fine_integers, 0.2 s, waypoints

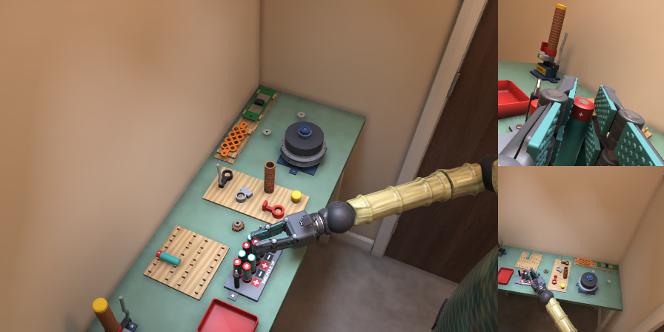R 638 -59 106, 58 82 -1, 82 -58 -1, 20. Base. Camera 274 501 1195, 37 -53 -76, -82 -57 0
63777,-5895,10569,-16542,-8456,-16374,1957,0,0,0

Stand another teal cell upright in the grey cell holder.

63787,-5939,9751,-16456,-8439,-16450,1078,-11,-2,0
